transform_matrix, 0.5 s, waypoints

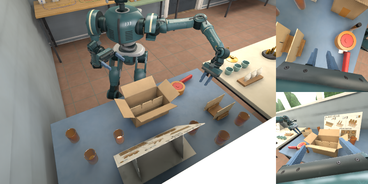R 395 47 285, 44 87 -22, 90 -44 4, 110. L 316 609 149, 30 -29 -91, -69 -72 0, 30. Base. Camera 1136 355 891, -65 -16 -74, -21 98 -2
right matrix: 0.058 0.898 0.437 0.395 0.218 -0.438 0.872 0.047 0.974 0.045 -0.221 0.285; gripper: 0.110
left matrix: 0.657 -0.691 0.302 0.316 -0.628 -0.723 -0.288 0.609 0.417 0.000 -0.909 0.149; gripper: 0.030
base: 0.000 0.000 0.000

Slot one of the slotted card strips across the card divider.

right matrix: 0.058 0.898 0.437 0.396 0.218 -0.438 0.872 0.047 0.974 0.044 -0.221 0.285
left matrix: 0.657 -0.691 0.302 0.316 -0.628 -0.723 -0.288 0.609 0.417 -0.001 -0.909 0.148
base: 0.012 0.059 -0.056
